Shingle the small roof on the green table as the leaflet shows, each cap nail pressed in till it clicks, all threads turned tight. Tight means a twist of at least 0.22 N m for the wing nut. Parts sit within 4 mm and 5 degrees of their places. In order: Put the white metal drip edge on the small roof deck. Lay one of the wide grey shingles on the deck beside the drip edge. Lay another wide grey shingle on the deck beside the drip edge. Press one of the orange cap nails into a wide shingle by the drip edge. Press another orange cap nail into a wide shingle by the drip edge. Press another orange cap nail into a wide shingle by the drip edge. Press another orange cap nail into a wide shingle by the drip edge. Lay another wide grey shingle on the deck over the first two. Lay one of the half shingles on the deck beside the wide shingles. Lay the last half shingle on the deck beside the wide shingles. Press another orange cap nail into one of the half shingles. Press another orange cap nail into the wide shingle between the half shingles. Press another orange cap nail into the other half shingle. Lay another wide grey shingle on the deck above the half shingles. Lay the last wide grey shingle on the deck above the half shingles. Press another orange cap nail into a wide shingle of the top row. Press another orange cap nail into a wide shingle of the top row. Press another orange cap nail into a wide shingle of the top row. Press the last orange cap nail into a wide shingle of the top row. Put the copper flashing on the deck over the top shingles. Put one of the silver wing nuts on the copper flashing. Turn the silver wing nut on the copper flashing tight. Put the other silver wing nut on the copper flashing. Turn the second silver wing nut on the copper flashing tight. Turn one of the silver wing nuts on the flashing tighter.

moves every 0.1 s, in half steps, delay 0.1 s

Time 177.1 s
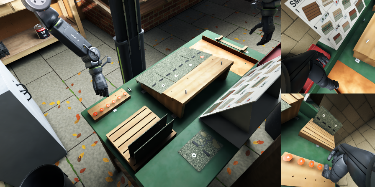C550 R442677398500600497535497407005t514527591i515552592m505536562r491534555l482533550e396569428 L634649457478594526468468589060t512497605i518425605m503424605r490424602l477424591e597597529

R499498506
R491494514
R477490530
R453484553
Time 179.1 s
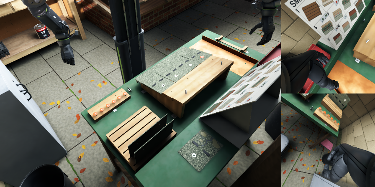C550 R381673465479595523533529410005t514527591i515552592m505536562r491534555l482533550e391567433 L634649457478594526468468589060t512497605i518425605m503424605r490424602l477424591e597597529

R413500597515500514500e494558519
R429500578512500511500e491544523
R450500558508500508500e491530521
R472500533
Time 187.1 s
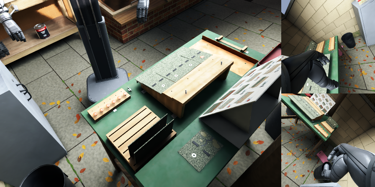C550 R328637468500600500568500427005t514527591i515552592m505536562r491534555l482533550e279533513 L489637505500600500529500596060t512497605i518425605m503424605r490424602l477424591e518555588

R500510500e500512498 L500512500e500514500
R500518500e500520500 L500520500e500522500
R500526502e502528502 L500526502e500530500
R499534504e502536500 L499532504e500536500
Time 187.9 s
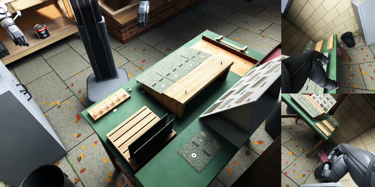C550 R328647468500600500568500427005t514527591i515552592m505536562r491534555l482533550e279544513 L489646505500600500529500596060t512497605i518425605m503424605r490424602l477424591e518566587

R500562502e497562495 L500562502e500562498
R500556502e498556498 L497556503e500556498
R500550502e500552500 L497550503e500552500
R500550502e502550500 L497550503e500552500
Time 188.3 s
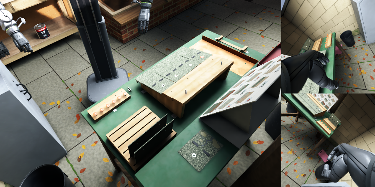C550 R328659468500600501568501427005t514527591i515552592m505536562r491534555l482533550e279554512 L489658505500600500529500596060t512497605i518425605m503424605r490424602l477424591e518576587

R500554502e500554500 L500554502e500558500
R500556502e500556498 L500556502e500558500
R500552502e500554500 L500552502e500556500
R498552502e500552500 L500552502e500554500
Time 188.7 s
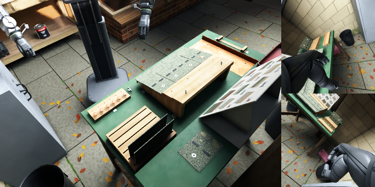C550 R328667468500600500568500427005t514527591i515552592m505536562r491534555l482533550e279564512 L489666505500600500529500596060t512497605i518425605m503424605r490424602l477424591e518585587

R498550502e500552500 L500550502e500554500
R500550502e500552500 L500550502e500552500
R500552502e500554498 L500552502e500554500
R500552502e500552498 L500552502e500554500
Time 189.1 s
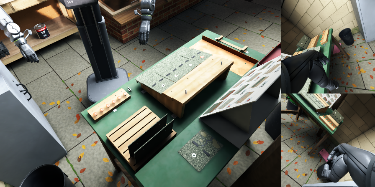C550 R328676468500600500568500427005t514527591i515552592m505536562r491534555l482533550e279572512 L489675505500600500529500596060t512497605i518425605m503424605r490424602l477424591e518594587

R500552502e500552498 L500552502e500554500
R500550502e500552500 L500550502e500552500
R500550502e500552500 L500550502e500552500
R500550502e500550500 L498548502e500552500
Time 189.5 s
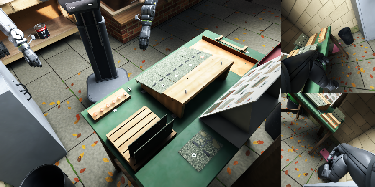C550 R328685468500600500568500427005t514527591i515552592m505536562r491534555l482533550e279581512 L489684505500600500529500596060t512497605i518425605m503424605r490424602l477424591e518603587

R500550502e500550500 L498550502e500552500
R500550502e502550500 L498550502e500552500
R500552502e500554500 L500554502e500556500
R500552502e500552500 L500552502e500554500
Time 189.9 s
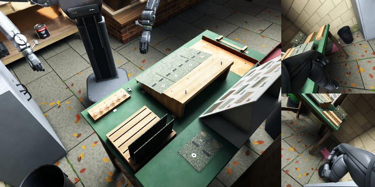C550 R328695468500600500568500427005t514527591i515552592m505536562r491534555l482533550e279590512 L489694505500600500529500596060t512497605i518425605m503424605r490424602l477424591e518612587

R500554502e500554498 L500554502e500556500
R500552502e500552498 L500552502e500554500
R500550502e500552500 L500550502e500552500
R500550502e500552500 L500550502e500552500
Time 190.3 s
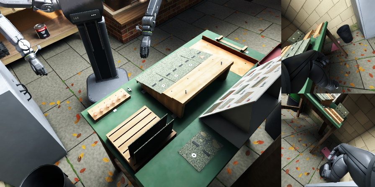C550 R328703468500600500568500427005t514527591i515552592m505536562r491534555l482533550e279599512 L489702505500600500529500596060t512497605i518425605m503424605r490424602l477424591e518621587

R500550502e500550500 L500548502e500552500
R500550502e500552500 L500550502e500554500
R498550502e500552500 L500550502e500554500
R500550502e500552500 L500552502e500554498
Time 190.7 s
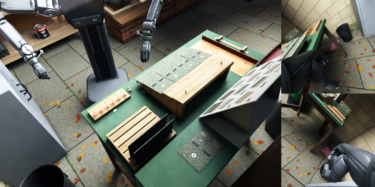C550 R328711468500600500568500427005t514527591i515552592m505536562r491534555l482533550e279608512 L489710505500600500529500596060t512497605i518425605m503424605r490424602l477424591e518630587

R500550502e500550498 L500550502e500552498
R500548502e500548498 L500548502e500550498
R500546502e500546498 L500546500e500548500
R500544500e500546500 L500544502e500546500
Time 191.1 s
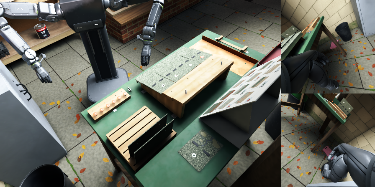C550 R328720468500600500568500427005t514527591i515552592m505536562r491534555l482533550e279616512 L489719505500600500529500596060t512497605i518425605m503424605r490424602l477424591e518638587

R500546500e500548500 L500546502e500548500
R500548500e500548500 L500546502e500550500
R498548502e502550500 L500548502e500552500
R498548502e502548500 L500548502e500550500
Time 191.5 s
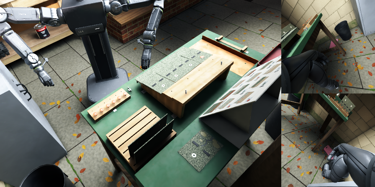C550 R328728468500600500568500427005t514527591i515552592m505536562r491534555l482533550e279624512 L489727505500600500529500596060t512497605i518425605m503424605r490424602l477424591e518646587

R500544502e502546502 L500544502e500548500
R500538502e503540503 L498538502e500542500
R500530502e503532503 L498530500e500536500
R500522502e502524502 L500522502e500526500
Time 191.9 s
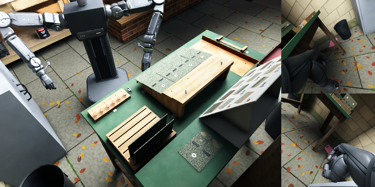C550 R328735468500600500568500427005t514527591i515552592m505536562r491534555l482533550e279631513 L489734505500600500529500596060t512497605i518425605m503424605r490424602l477424591e518653587

R500514502 L502514502
hold
L500502500
hold
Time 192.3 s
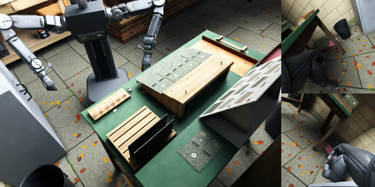C550 R328737468500600500568500427005t514527591i515552592m505536562r491534555l482533550e279633513 L489737505500600500529500596060t512497605i518425605m503424605r490424602l477424591e518655588

hold
L500500502
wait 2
R500502502 L500502502
R500508502e502508498 L500508502e500510500
R500516502e502516498 L500516502e500518500
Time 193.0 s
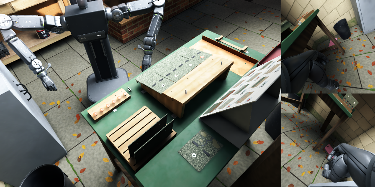C550 R328738468500600500568500427005t514527591i515552592m505536562r491534555l482533550e279633513 L489737505500600500529500596060t512497605i518425605m503424605r490424602l477424591e518656588

R500524502e502526500 L500526502e500528500
R500532502e500534500 L500532500e500534500
R500540500e500542500 L500540500e500542498
R500548500e500550498 L500548500e500550500
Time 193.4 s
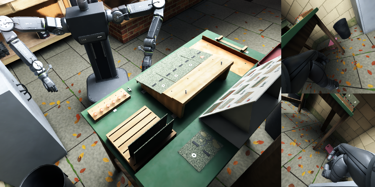C550 R328742468500600500568500427005t514527591i515552592m505536562r491534555l482533550e279639513 L489741505500600500529500596060t512497605i518425605m503424605r490424602l477424591e518661587

R500556500e500556498 L500556502e500556500
R500562502e498562498 L500562502e500562498
R500566502e497566495 L500566502e500566498
R500560502e498562498 L498560502e500562498
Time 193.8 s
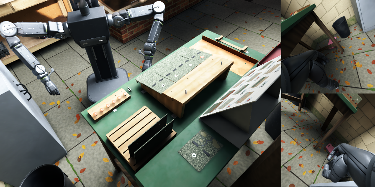C550 R328752468500600501568500427005t514527591i515552592m505536562r491534555l482533550e279649512 L489751505500600500529500596060t512497605i518425605m503424605r490424602l477424591e518671587

R500558502e498558498 L498558502e500560500
R500554502e500554500 L498552502e500556500
R500554502e500554500 L500552502e500554500
R500552500e500554500 L500552500e500554500
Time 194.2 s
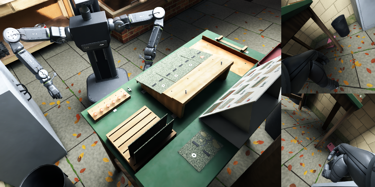C550 R328762468500600500568500427005t514527591i515552592m505536562r491534555l482533550e279659512 L489761505500600500529500596060t512497605i518425605m503424605r490424602l477424591e518680587

R500554500e500554500 L500554500e500556500
R500554500e500556500 L500556500e500558500
R500556502e500558500 L500556502e500558500
R500554502e500554500 L500554502e500556500
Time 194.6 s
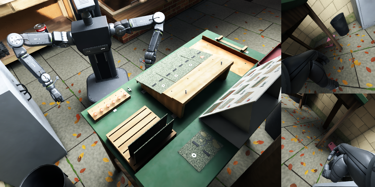C550 R328771468500600500568500427005t514527591i515552592m505536562r491534555l482533550e279668512 L489771505500600500529500596060t512497605i518425605m503424605r490424602l477424591e518690587

R500552502e500552500 L500550502e500552500
R500554502e500554498 L500552502e500554500
R500552500e500554500 L500552502e500554500
R498556500e500556498 L500556500e500558500
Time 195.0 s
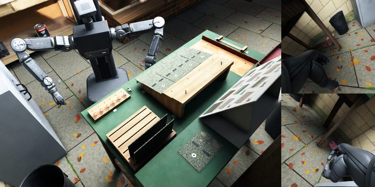C550 R328781468500600500568500427005t514527591i515552592m505536562r491534555l482533550e279677512 L489780505500600500529500596060t512497605i518425605m503424605r490424602l477424591e518699587

R498554500e500554500 L500554500e500556498
R500552502e500554500 L500554500e500556500
R500550502e500552500 L500550502e500552500
R500550502e500550500 L500550502e500552500
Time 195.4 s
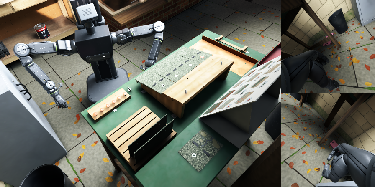C550 R328791468500600500568500427005t514527591i515552592m505536562r491534555l482533550e279686512 L489790505500600500529500596060t512497605i518425605m503424605r490424602l477424591e518708587

R500550500e500550500 L500548502e500552500
R500552500e500554498 L500552500e500554500
R500552500e500552500 L500552500e500554500
R500554502e500554500 L498554502e500556498
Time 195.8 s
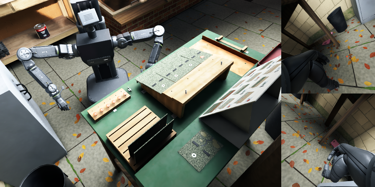C550 R328799468500600500568500427005t514527591i515552592m505536562r491534555l482533550e279695512 L489798505500600500529500596060t512497605i518425605m503424605r490424602l477424591e518717587

R500552502e500552500 L498552502e500554500
R500548502e500550500 L500548502e500550500
R500546500e500548500 L500546500e500548500
R500548500e500550500 L500548500e500550500
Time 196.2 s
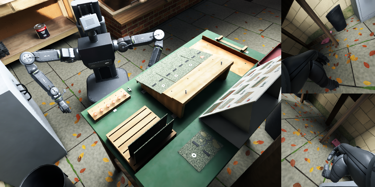C550 R328808468500600500568500427005t514527591i515552592m505536562r491534555l482533550e279704512 L489808505500600500529500596060t512497605i518425605m503424605r490424602l477424591e518726587

R500550500e500552500 L500550500e500552500
R500550502e500552500 L500550502e500552500
R500548502e500550500 L500550502e500550500
R500548502e500548500 L500548502e500550500
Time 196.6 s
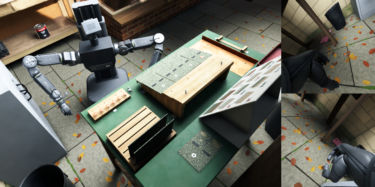C550 R328816468500600500568500427005t514527591i515552592m505536562r491534555l482533550e279712512 L489815505500600500529500596060t512497605i518425605m503424605r490424602l477424591e518734587

R500548500e500550498 L500548500e500550500
R500546500e502548498 L500546500e500548500
R500550500e500550498 L500550500e500552500
R500550500e500550500 L500550500e500550500
